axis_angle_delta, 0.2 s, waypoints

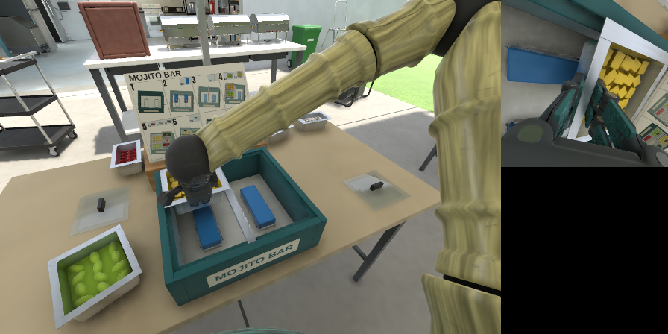R 542 76 114, 45 11 -88, 85 23 47, 13. Base. Head -8 39. Camera 136 -12 537, 77 -11 -63, -14 -99 0

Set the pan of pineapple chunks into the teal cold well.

position: -0.1 -0.1 -1.5; rotation: 0.16 -0.99 -0.07 0.8; gripper: 0.0
base: 0.0 0.0 0.0
head: 0.1 0.0
